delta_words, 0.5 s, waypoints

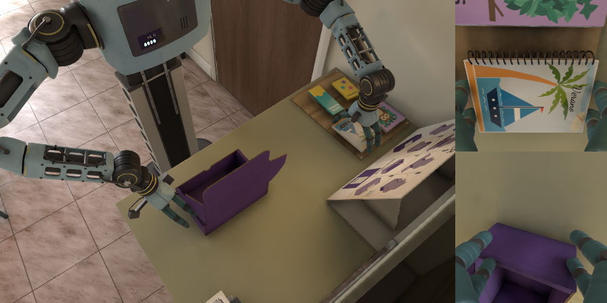R -175 882 398, 42 91 -6, -62 33 71, 88, tips 19 -52 131, 19 52 131, -19 52 131, -19 -52 131. L 369 914 667, 0 100 0, 59 0 -80, 112, tips 19 73 127, 19 -73 127, -19 -73 127, -19 73 127. Base. Camera 938, -4 83 55, 100 5 0

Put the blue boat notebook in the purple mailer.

R left 2 down 8 away 2 tipaway 1 tipleft 2 close 1t500500500i500500500m500499500r500530500 L left 11 up 58 near 6 tipaway 0 close 2t500492503i500515506m500515506r500485506 B500500500
